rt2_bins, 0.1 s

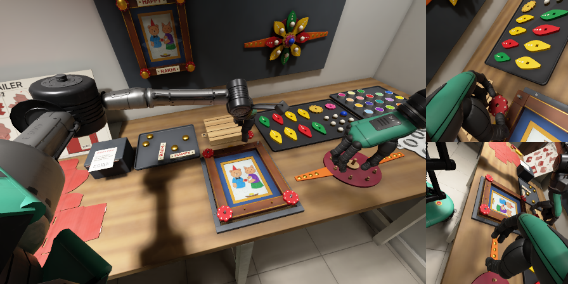R 545 -85 122, 0 0 -100, -40 91 0, 35, tips 15 22 124, 24 72 125, 7 72 125, -10 40 66, -21 39 60. L 598 204 76, -1 1 -100, -98 -18 1, 20, tips 17 -22 107, 17 -70 108, 6 -45 65, -10 -42 57, -22 -41 52. Base. Head 30 35. Camera 140 44 482, 62 41 -67, 49 -87 -7

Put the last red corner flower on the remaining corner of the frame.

0 128 128 128 128 128 128 161 128 128 128 128 128 128 128 128 128 128 128 128 128 128 128 130 124 121 126 127 121 242 128 128 128 128 128 128 128 128 128 128 128 128 128 128 128 128 128 128 128 128
